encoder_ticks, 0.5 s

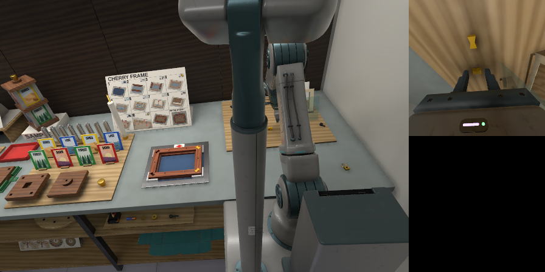R joints -2 36 -6 102 -19 47 -66, 562 -83 32, -6 -29 -95, 98 -22 0, 38. Torso joints 445. Base. Camera -361 178 768, 77 10 -63, 3 -99 -13
2021,2459,1982,3209,1829,2578,1296,38,445,0,0,2048

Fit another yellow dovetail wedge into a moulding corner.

2021,2460,1982,3208,1829,2578,1296,0,445,0,0,2048
